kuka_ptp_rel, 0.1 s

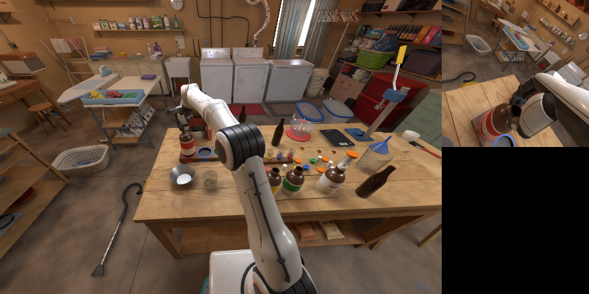R joints -22 38 61 -6 52 -25, 780 337 232, 0 0 -100, 86 50 0, 29, tips 21 43 176, 34 91 178, 9 95 178, -14 61 80, -31 59 72. Torso joints 573. Base. Camera 27 154 747, 75 -4 -66, -5 -100 0

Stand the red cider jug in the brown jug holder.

PTP_REL {A1 -0.24, A2 -0.96, A3 2.24, A4 0.29, A5 -2.54, A6 0.81}
GRIP(13.8)
